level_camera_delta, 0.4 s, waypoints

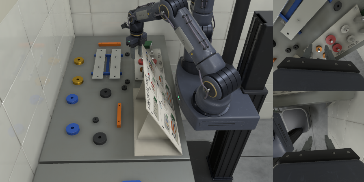R 335 716 1430, 0 100 0, -2 0 100, 43. L 4 799 1231, 0 100 0, 71 0 71, 43. Base. Camera 1759, 0 65 76, 100 0 0

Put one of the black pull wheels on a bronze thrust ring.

R500500500 L412522379500447501500 B500500500
